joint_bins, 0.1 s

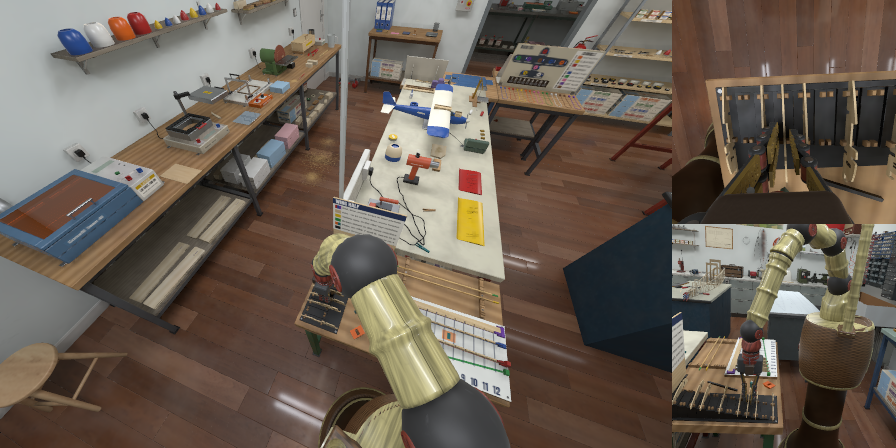R joints -59 35 39 81 0 25 -46, 325 496 58, 0 0 -100, 96 27 0, 17. Torso joints 415. Base. Camera 38 244 1039, 51 36 -78, 58 -82 0

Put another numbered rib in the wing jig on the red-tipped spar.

128 128 128 128 128 128 128 33 128 128 128 128
